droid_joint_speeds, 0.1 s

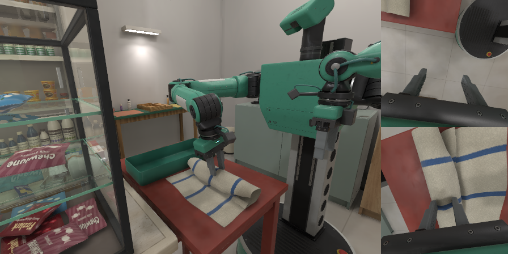R joints 89 21 -93 94 -80 90 -20, 540 -29 61, -21 0 -98, 98 4 -21, 30. L joints 116 54 -105 140 104 -82 -4, 368 198 151, 1 -1 -100, -100 -5 -1, 70. Torso joints 526. Camera 909 358 347, -55 -79 -26, -81 58 -3

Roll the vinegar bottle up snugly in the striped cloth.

[0.00, -0.09, 0.01, -0.32, 0.00, 0.05, -0.22, 0.74, 0.00, 0.00, 0.00, -0.01, 0.00, 0.00, 0.00, 0.36, -0.001]
